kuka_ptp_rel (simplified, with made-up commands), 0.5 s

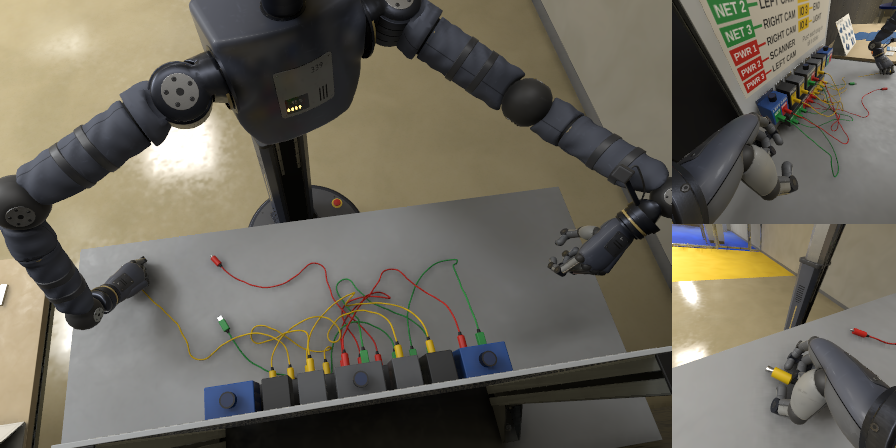R joints 56 83 -126 75 130 -65 -135, 95 -550 -3, -40 -13 -91, -31 95 0, 13, tips 17 27 106, 18 67 107, 6 44 74, -10 40 66, -21 39 59. L joints 73 30 -35 34 89 -103 -47, 620 291 297, -41 -25 -88, -52 86 0, 16, tips 17 -25 106, 17 -69 107, 7 -44 74, -10 -40 66, -22 -40 59. Torso joints 851. Base. Camera 665 -243 1108, -35 21 -91, 49 87 1

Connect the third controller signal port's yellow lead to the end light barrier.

R: GRIP(4.0)
R: SET_thumb({thumb_x 0.0, thumb_y 4.7, thumb_z -0.1})
R: SET_index({index_x 0.0, index_y -8.7, index_z 0.1})
L: PTP_REL {A1 -0.03, A2 0.04, A3 0.02, A4 0.08, A5 0.02, A6 -0.01, A7 0.03}
